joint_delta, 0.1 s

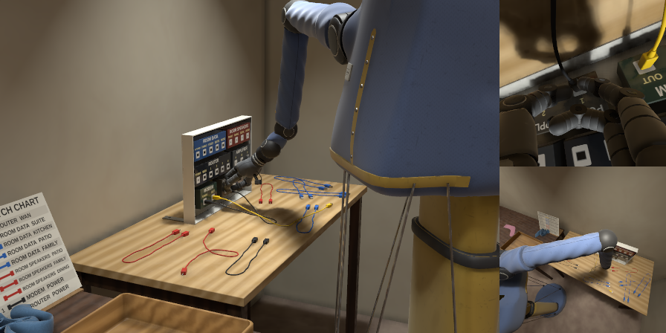R joints -9 100 -78 94 35 -24 57, 314 -1005 904, 57 -45 -69, 79 55 29, 0, tips 0 -26 168, 15 1 170, -15 -25 119. Torso joints 915. Base. Camera 657 1393 1573, -17 -96 -23, -98 18 0

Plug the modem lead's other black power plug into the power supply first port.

R502496503491500500499501t500499497i500477484m500500500 B500500501
